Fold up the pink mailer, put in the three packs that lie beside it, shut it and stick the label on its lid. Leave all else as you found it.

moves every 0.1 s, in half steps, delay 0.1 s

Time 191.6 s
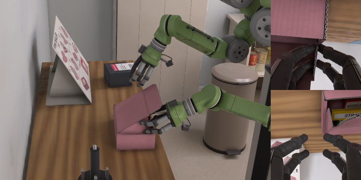C527 R504676624455589497506500400029t518477647i518523647m482522647r482478646e603651651 L515694568410543494510507401000t518508646i518495645m482491646r482505646e635661530

R452540404504500452500
R460544414503500460500
R474536439501500472500
R489518472500500486500
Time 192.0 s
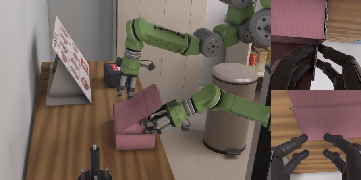C527 R495683605486599499506500400029t518477647i518523647m482522647r482478646e574641638 L515694568410543494510507401000t518508646i518495645m482491646r482505646e635661530

R501508494
hold
hold
hold
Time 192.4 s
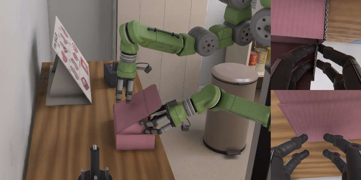C527 R494684603490599500506500400029t518477647i518523647m482522647r482478646e569639635 L515694568410543494510507401000t518508646i518495645m482491646r482505646e635661530

R502502500500500498500 L500498500498502500500t500494498i499511495m499511495r499485492
R504504501 L502498500494504499500t500498500i500504499m500504499r500495498
R504502503500500498500 L506496499t500501500i500499500m500499500r500501500
R504502503 L512492500t500502500m500499500r500501500
